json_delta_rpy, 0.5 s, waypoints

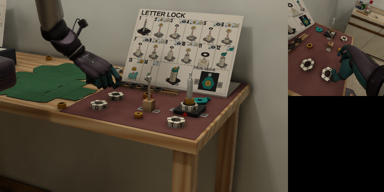R 331 -275 77, 39 -1 -92, -5 -100 -1, 34, tips 15 13 110, 15 81 111, 6 43 74, -10 40 66, -21 39 59. Base. Camera -751 -866 465, 87 37 -32, 39 -92 1

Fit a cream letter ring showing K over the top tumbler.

{"arm": {"position": {"x": 10.9, "y": 43.7, "z": -38.4}, "rotation": {"roll": -0.2, "pitch": 0.9, "yaw": -12.9}, "thumb": {"thumb_x": 0.0, "thumb_y": 0.0, "thumb_z": 0.1}, "index": {"index_x": -0.5, "index_y": -0.1, "index_z": 0.5}, "middle": {"middle_x": 0.0, "middle_y": 0.4, "middle_z": -0.5}, "ring": {"ring_x": -0.1, "ring_y": -0.1, "ring_z": 0.0}, "little": {"little_x": 0.3, "little_y": 0.0, "little_z": 0.1}}, "base": {"forward": 0.3, "left": 0.5, "turn_left": 0.0}}
